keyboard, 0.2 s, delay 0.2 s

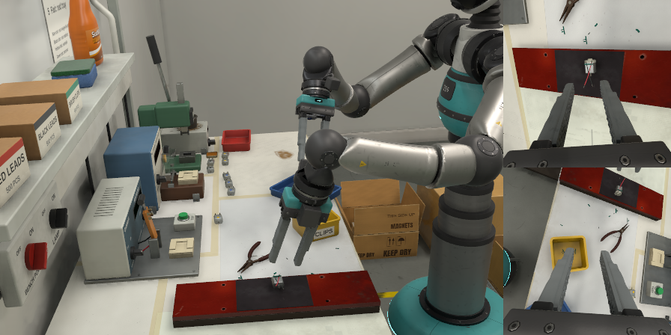R 111 468 1110, -13 83 -55, -95 -25 -16, 38. L 36 548 834, -30 95 8, 95 29 15, 37. Camera 1411, -2 40 92, 100 5 0

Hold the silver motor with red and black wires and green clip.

R> a1 f1 s3 L> a1 f4 w1 k1 l1
